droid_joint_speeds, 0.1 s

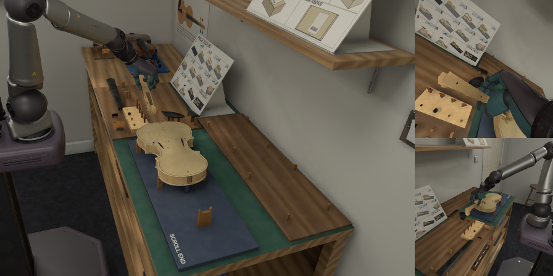R joints 61 17 89 118 -52 34 64, 478 128 195, 1 11 -99, 100 -5 0, 20, tips 15 27 124, 24 62 125, 7 63 125, -10 42 56, -22 42 51. Torso joints 626. Base. Camera 169 -1175 775, 36 78 -52, 92 -37 8

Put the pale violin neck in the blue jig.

[0.73, 0.47, 0.24, 0.04, -0.10, 0.04, -0.60, 0.94, 0.000, 0.000, 0.000, 0.000, 0.000, 0.000, 0.000, 0.000, 0.000, 0.000, 0.000, 0.000, 0.000, 0.000, 0.000, 0.002, 0.000, 0.000, 0.00]
